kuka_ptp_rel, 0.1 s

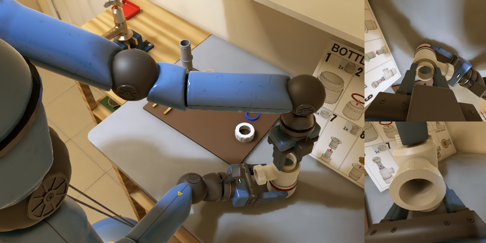R joints -22 -9 81 -88 -46 -79, 528 -212 30, 87 -43 -24, -44 -90 0, 67. L joints -43 54 36 0 -90 -59, 541 -218 136, 0 0 -100, -98 21 0, 39. Torso joints 698. Camera 135 -481 884, 30 54 -79, 81 -58 -9

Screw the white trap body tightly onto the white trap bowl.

R: GRIP(58.0)
L: PTP_REL {A1 -0.02, A2 -0.07, A3 0.21, A4 -0.03, A5 -0.23, A6 -11.78}
L: GRIP(27.6)
